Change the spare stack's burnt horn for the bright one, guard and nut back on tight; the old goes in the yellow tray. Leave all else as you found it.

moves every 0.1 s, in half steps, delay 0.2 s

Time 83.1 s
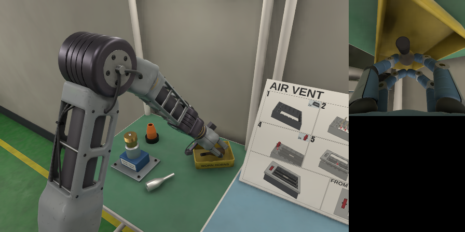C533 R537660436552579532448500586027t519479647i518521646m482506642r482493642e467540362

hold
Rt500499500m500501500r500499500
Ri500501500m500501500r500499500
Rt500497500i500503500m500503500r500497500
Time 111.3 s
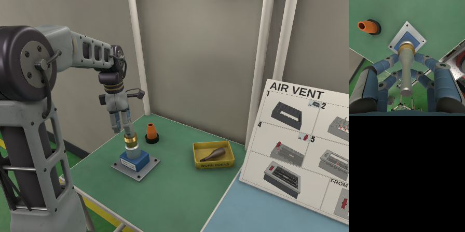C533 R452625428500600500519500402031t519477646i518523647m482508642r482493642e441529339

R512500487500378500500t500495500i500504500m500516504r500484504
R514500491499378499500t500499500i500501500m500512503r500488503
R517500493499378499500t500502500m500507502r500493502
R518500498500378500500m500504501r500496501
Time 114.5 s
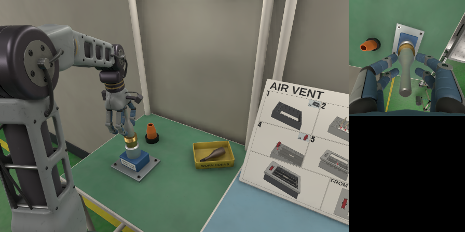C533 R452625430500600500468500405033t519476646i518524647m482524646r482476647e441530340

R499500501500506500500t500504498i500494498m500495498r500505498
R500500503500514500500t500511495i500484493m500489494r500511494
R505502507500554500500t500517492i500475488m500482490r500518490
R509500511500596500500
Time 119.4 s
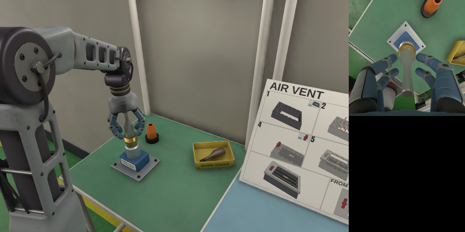C533 R458625425500600500588500547040t518472647i518528647m482528646r482473646e442529336

R511500515499378499500
R505500518500378500500
R502500518499378501500
R500500518499378499500
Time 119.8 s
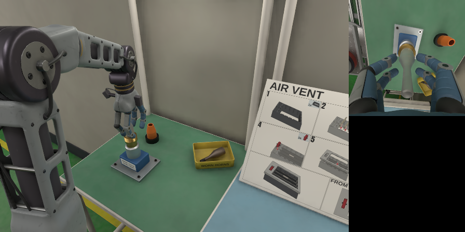C533 R460625427500600500529500596040t518472647i518528647m482528646r482472646e442529339

R495500517500378500500
R489498515500376500500
R488500513500378500500
R485500511499378499500
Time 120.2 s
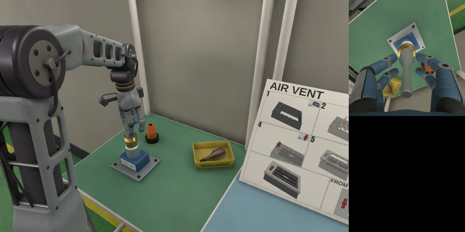C533 R460625431500600500443500582040t518472647i518528647m482528646r482472646e443530342

R483500507499378499500
R482500502500378500500
R481500497499378501500
R483500492500378500500
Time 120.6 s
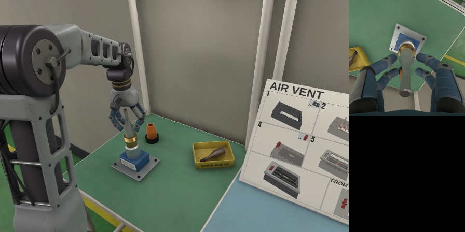C533 R456625433500600500400500507040t518472647i518528647m482528646r482472646e442530344

R484500491500378500500
R487500488500378500500
R491500486499386499500
R495500490500428500500
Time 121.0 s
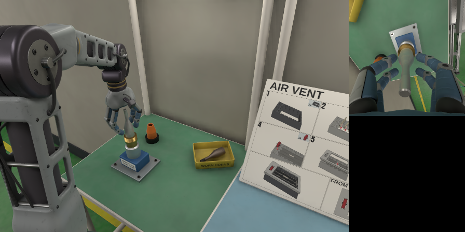C533 R453625432500600500433500426040t518472647i518528647m482528646r482472646e442530342

R497500497500474500500
R500500500500496500500
hold
hold
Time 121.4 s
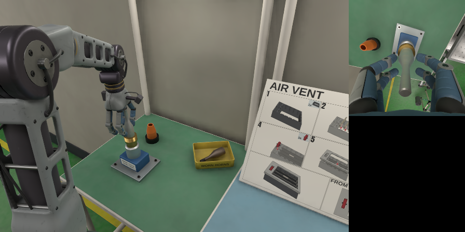C533 R451625430500600500470500404040t518472647i518528647m482528646r482472646e441530340

R500500500500504500500t500502500i500498500m500498500r500501500
R501500501500506500500t500505500i500495500m500495500r500505500
R501500501500506500500t500509500i500491500m500492500r500508500
R500500500500506500500t500510500i500489500m500490500r500511500
R500500500500506500500t500505500i500495500m500495500r500505500
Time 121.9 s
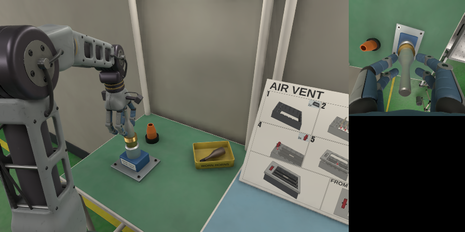C533 R452625430500600500468500405034t518475647i518525647m482525646r482474646e441530340

R500500503500514500500t500507497i500491496m500492497r500507497
R505502507500554500500t500514494i500481492m500485493r500514494
R508502512500594500500t500519492i500474488m500479490r500520491
R512500511500616500500t500518492m500484492r500516493
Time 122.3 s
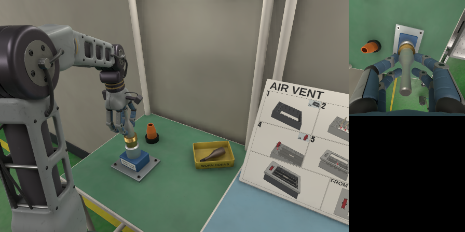C533 R452625431500600500458500409028t518478647i518522647m482516645r482484645e441530341

R515498511500620500500t500521492i500472488m500489495r500511495
R516498506501620501500m500490496
R517498502501620501500
R518500498500620500500
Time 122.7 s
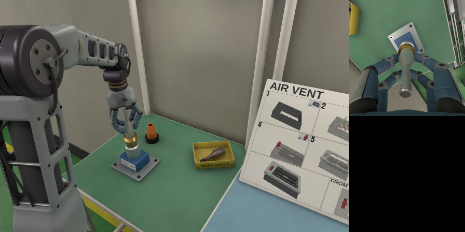C533 R455625433500600500404500470026t518479646i518521646m482505640r482494641e442530344

R517500493500622500500
R514500491500622500500
R512500487500620500500
R511500485500620500500
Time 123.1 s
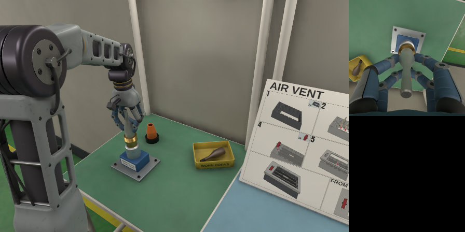C533 R458625433500600500411500546026t518479647i518521646m482505641r482493641e443530343

R506500484500620500500
R502500483500620500500
R498500482500620500500
R495500482501620499500
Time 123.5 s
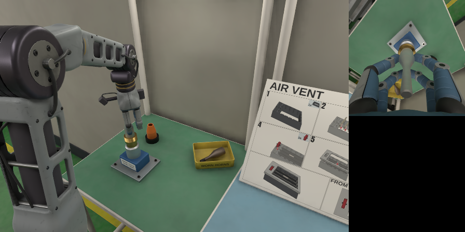C533 R460625429500600500490500600026t518479647i518521646m482505641r482493641e443530341

R491500483501622499500
R488500486501622501500
R485500489501620501500
R483500492500620500500
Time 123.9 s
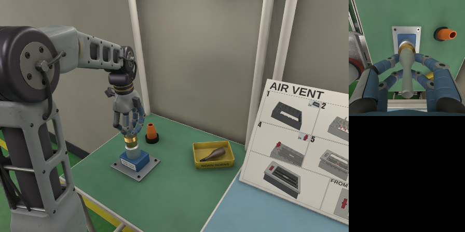C533 R459625426500600500571500570026t518480646i518522646m482505641r482493641e442529337

R481500497500620500500
R483500501500620500500
R483500504500616500500
R486500506500598500500
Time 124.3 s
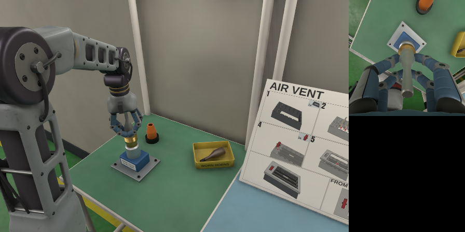C533 R455625424500600500599500489026t518480646i518522646m482505641r482493641e441529336

R490500505501580499500
R492500506501570499500
R493500507500566500500
R495500506500564500500
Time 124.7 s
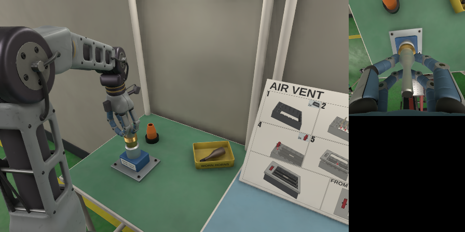C533 R453625426500600500575500433026t518479647i518521646m482505641r482493641e441529337

R496500507501562501500
R497500506501548501500
R500500497500488500500
R501500496
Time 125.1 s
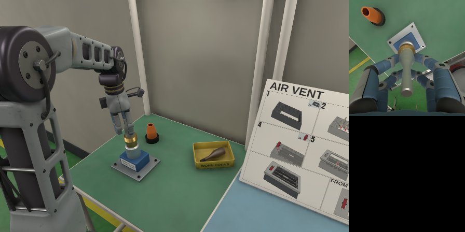C533 R452625427500600500536500407026t518479647i518521646m482505641r482493641e441529338

hold
hold
hold
R501500501500510500500t500523490i499467485m500486493r500515493
R500500503500522500500i499467485m500487493r500514493
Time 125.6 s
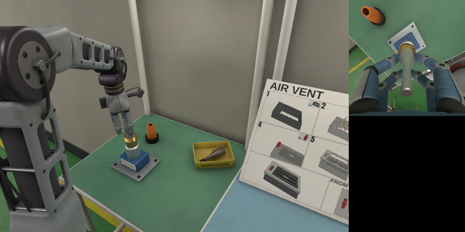C533 R452625427500600500541500409026t518479647i518521646m482505641r482493641e441529338

R499500504500526500500t500520492i499471488m500490495r500511495
R499500504500528500500t501524490i499467485m500486493r500515492
R499500504500528500500t501527488i499463481m500482490r500519489
R499500504500528500500t502529485i499459477m500479486r500522486
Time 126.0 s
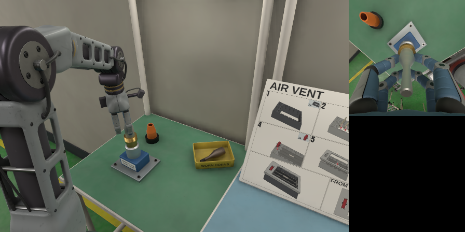C533 R452625428500600500530500405026t517479647i518521646m482505641r482494641e441529338

R500500503500522500500t502532483i499456474m500475484r500526483
R501500499500492500500i499456474m500476484
Ri498456474r500525484
Rt502531484i498456474
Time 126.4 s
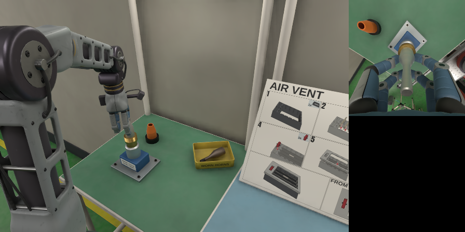C533 R451625428500600500513500401025t516480646i518521646m482504641r482494641e441529339

Ri498456474
Ri498456474
R500500500500500500500i498456474
Ri498456474
Ri498456474
Ri498456474
Rt501523490i498467484m500482490r500518489
R503500500500500500500t500507498i499489497m500494498r500506498
R504500501500498500500t500499500i500500501m500501500r500499500
R504500501500496500500i500501500m500501500r500499500
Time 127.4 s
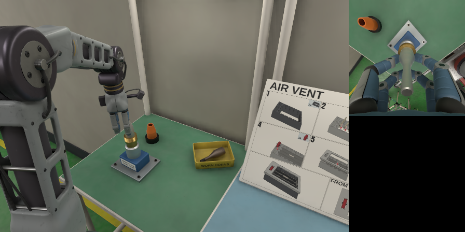C533 R451625428500600500521500402025t517480646i518521646m482504641r482494641e441529339

R501500501500496500500m500502499r500499499
R500500500500496500500t500500499i500500499r500499499
R500500500500496500500t500497500i500502500m500503500r500497500
R500500500500494500500t501492500i500506500m500512503r500488503
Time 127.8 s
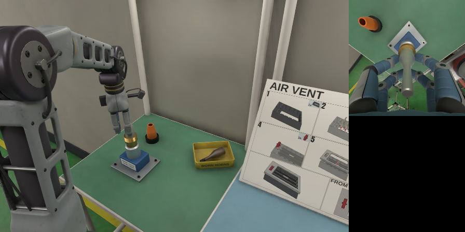C533 R452625428500600500523500403030t517478647i518524647m482507641r482492642e441529339

R500494500500490500500t501489500i500510499m500520504r500481504
R500472500500474500500t501489500i500511499m500522504r500479504
R500448500500454500500i500507500m500517503r500484503
R500434500500438500500t500498500i500503500m500511502r500490501
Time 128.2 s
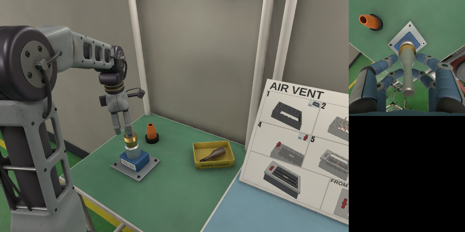C533 R452625428500600500528500404042t518471646i518529647m482516643r482482644e441529339

R500432500499428501500
R501428501495424506500i500499500
R505428507490426508500r500499500
R511444523489426506500
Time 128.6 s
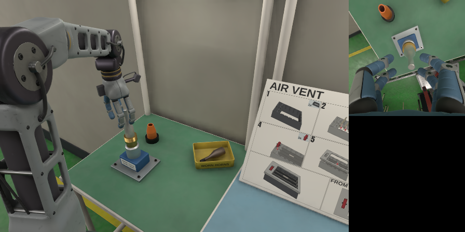C533 R452612428499600500565500424055t518465646i518536646m482533646r482467646e441529335

R518464543488426505500
R526482561485428502500
R531494571485428502500
R532500575486426501500
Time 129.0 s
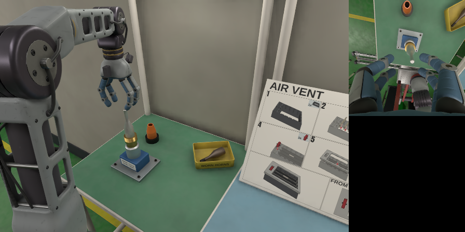C533 R454600433497600491595500469054t518465646i518535646m482534647r482466646e442530344

R532502575486426498500
R529508569487426496500
R526514564488428495500
R521522554488428492500
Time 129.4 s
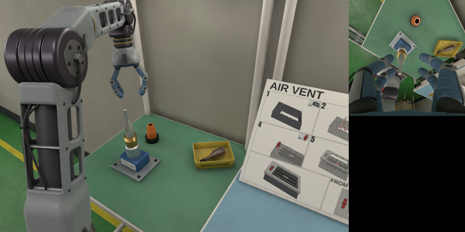C533 R461599448504598481597500523054t518465646i518535646m482534647r482466646e445537365

R518532546490426491500
R515540537491426489500
R511550529494426489500
R507560519495426488500
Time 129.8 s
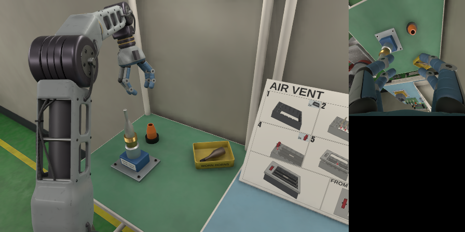C533 R467605461523595480566500575054t518465646i518535646m482534647r482466646e444545378

R503566511495426488500
R500574506496426486500
R500578500499428486500
R498580496501428487500
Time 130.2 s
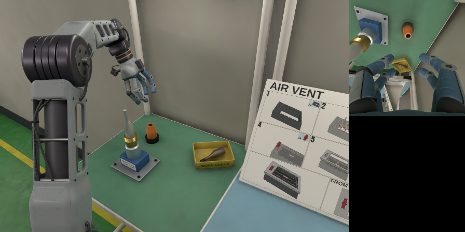C533 R468616465537592490524500597054t518465646i518535646m482534647r482466646e441543376

R498582496502428489500
R498578496505430488500
R500566497505440491500
R499538499504466496500
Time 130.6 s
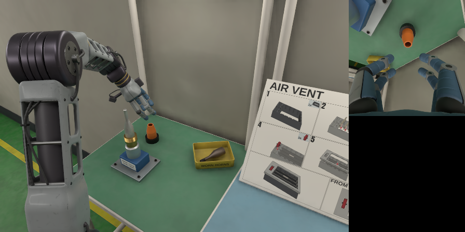C533 R468635465546587517465501594054t518465646i518535646m482534647r482466646e439538367

hold
R500500500
hold
hold
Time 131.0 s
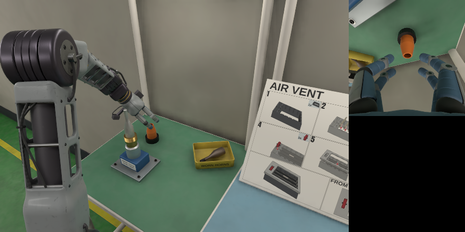C533 R468642465544585528446500584054t518465646i518535646m482534647r482466646e440538366

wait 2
R504522504
R509542508
R512552511
R510548509
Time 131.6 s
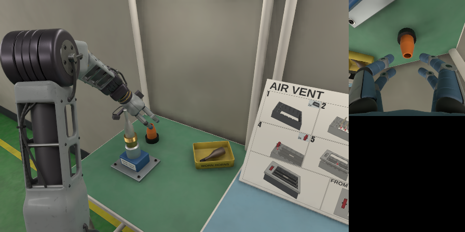C533 R469644465544585528446500584054t518465646i518535646m482534647r482466646e440538367

R507540507
R504528504
R504520504
R503520503
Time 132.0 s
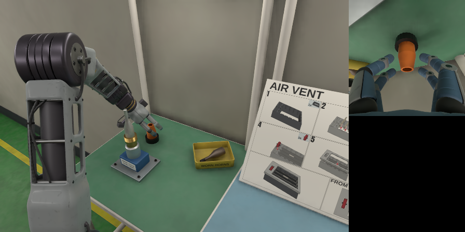C533 R471654467544586528446500584054t518465646i518535646m482534647r482466646e441541374

R501512501
hold
hold
R500500500
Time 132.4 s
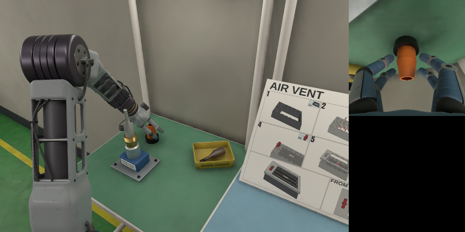C533 R471658468544586528446500584054t518465646i518535646m482534647r482466646e441543376

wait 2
Rt500503500i500497500m500497500r500503500
Rt500507500i500493500m500493500r500507500
Rt500510500i500490500m500490500r500510500
Rt500511500i500488500m500488500r500511500
Rt500511500i500488500m500488500r500511500
Rt500501500i500499500m500495500r500505500
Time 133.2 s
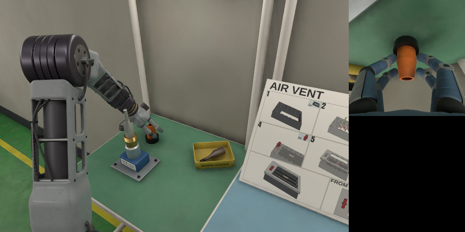C533 R472658468544586528446500584037t518474647i518527647m482525647r482474646e441543376

Rt500506498i500490497m500495498r500505498
Rt500511495i500482493m500489494r500511495
Rt500516494i500477491m500484492r500516493
Ri500478492m500487495r500513495
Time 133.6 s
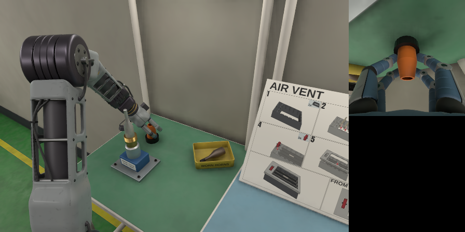C533 R471658468544586528446500584035t518475647i518526647m482516645r482483644e441543376

Rt500518494i500476492m500491497r500509497
Rm500496499r500504499
hold
hold
R500488500
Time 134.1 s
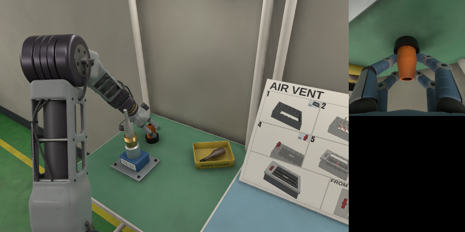C533 R472658468544586528446500584034t518475646i518525646m482506641r482493641e441543376

R500476500
R503458500500498500500
R503444500500494500500
R501420499500486500500
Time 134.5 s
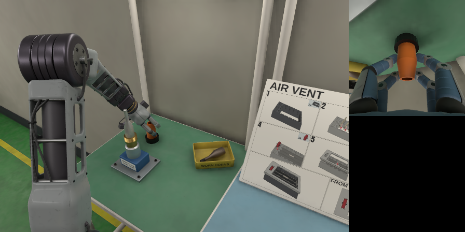C533 R472654468543586528446500584034t518475646i518525646m482506641r482493641e441542375

R500404497500480500500
R500394497500476500500
R500392497500474500500
R497392489499472499500
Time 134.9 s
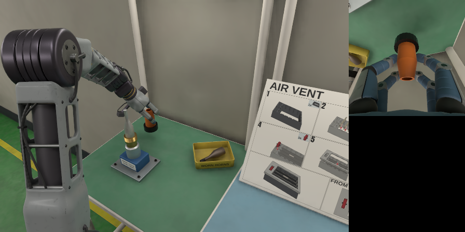C533 R472637467540585533437500577034t518475646i518525646m482506641r482493641e441537365

R492394476499470499500
R487400464500470500500
R482406451499470501500
R475416438499470501500
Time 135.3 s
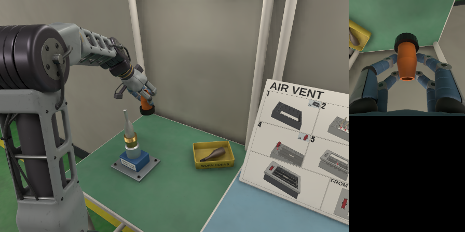C533 R470613464532585541422500562034t518475646i518525646m482506641r482493641e441532350

R472424429500472500500
R469432421499472499500
R466438418499472499500
R466442415500472500500
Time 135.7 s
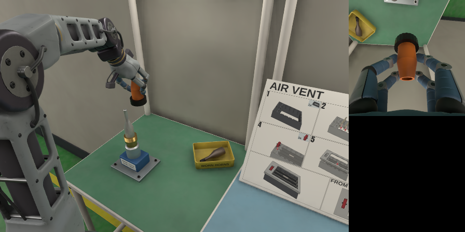C533 R465596451523585547410500544034t518475646i518525646m482506641r482493641e440528330

R467454420499470501500
R479494443499472501500
R490534472499478501500
R497534492
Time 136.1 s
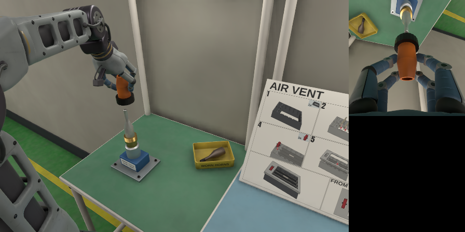C533 R457584434512585551403500524034t518475646i518525646m482506641r482493641e437529309

R498512496500496500500
hold
hold
hold
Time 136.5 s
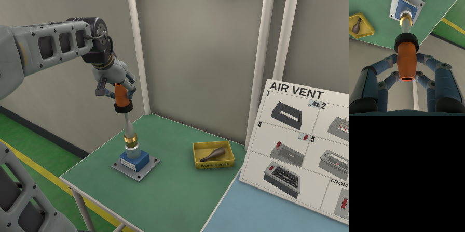C533 R456590432508585552401500516034t518475646i518525646m482506641r482493641e436529305

R501528501
R500556503
R500576503
R500580500
R500572500
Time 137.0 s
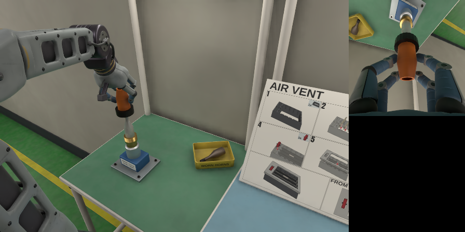C533 R457596432508585551401500516034t518475646i518525646m482506641r482493641e436529306

R500554500
R499540499
R500532500
R500530500
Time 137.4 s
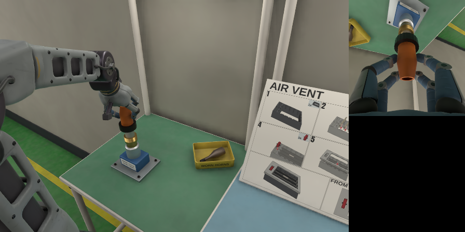C533 R457612432508585551401500516034t518475646i518525646m482506641r482493641e437529310

R500530500
R500528500
R500526500
R500516500
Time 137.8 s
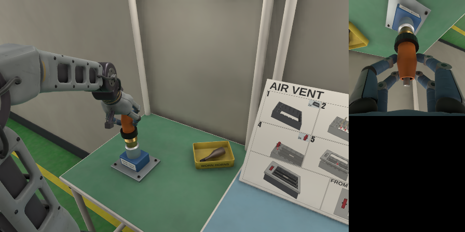C533 R457618432508585551401500517034t518475646i518525646m482506641r482493641e437528313

hold
hold
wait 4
R500502500500498500500t500509498i500488497m500498500r500502500
R500502500500496500500t501500500i500499500m500499500r500501500
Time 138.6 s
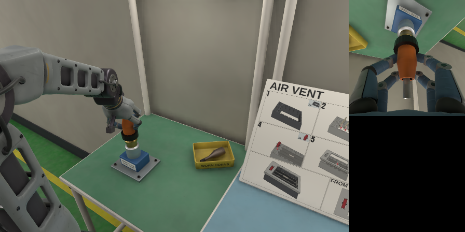C533 R457621432508585551401500517034t518475646i518525646m482506641r482493641e437528313

R500502500500494500500t500499500i500501500m500501500r500499500
R500502500500494500500
R500502500500494500500t500499500i500501500m500501500r500499500
Rm500502500r500498500
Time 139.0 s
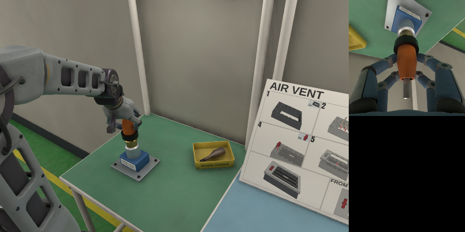C533 R457621432507585552401500514037t518474647i518527647m482507641r482492642e437528313

R501500499500496500500t500495500i500504500m500506501r500494501
R500500500497494500500t500492500i500508500m500517504r500483503
R499502501486488501500t500489500i500511500m500523505r500477504
R496504504475480501500t500489500i500512500m500524504r500476504
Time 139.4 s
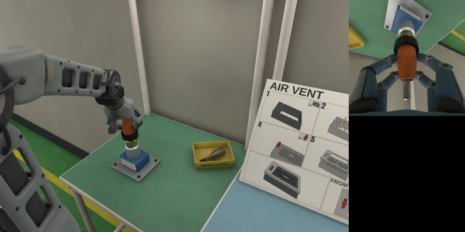C533 R457621432505586552400500510043t518471647i518529647m482510642r482489642e437528314

R496504504469470499500t500491500i500510500m500520502r500481502
R496504504467462497500t500495500i500506500
R496504504469460496500t500499500i500502500r500494500
R496504504468460493500i500499500m500503500
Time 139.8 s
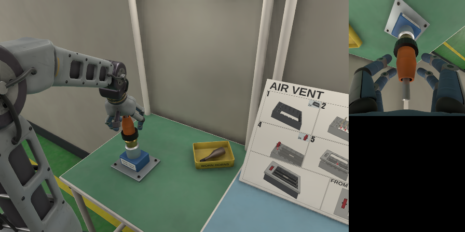C533 R456622432498594535400500492068t518458647i518542647m482537646r482463646e439528324

R493506505468458490500
R493506505470458489500
R494506503472460486500r500499500
R494508503472460483500
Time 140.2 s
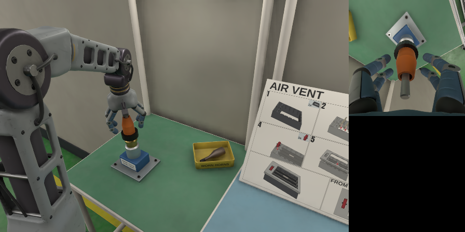C533 R454623432495599514406500466069t518458647i518542647m482541647r482459646e441529334

R493514502475454483500
R492520500479448484500
R490526496484442482500
R490530493488434484500
